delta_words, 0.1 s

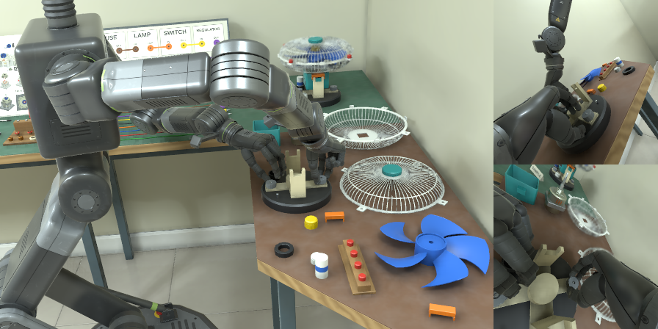R 136 641 1117, -1 100 0, 55 0 83, 18, tips 15 30 124, 24 63 125, 6 63 124, -10 40 64, -21 39 58. L 17 638 1135, 45 82 -34, -66 57 49, 29, tips 15 -25 124, 24 -69 125, 6 -69 126, -10 -40 66, -21 -39 60. Camera 688, -3 47 88, 100 7 0

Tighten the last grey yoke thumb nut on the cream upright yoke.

R right 0 close 15t501517494i498491497m499492497r500500497l501500499 L left 1 down 8 tipaway 0 open 17t503516502i500500500m500500500r500500499l500500500
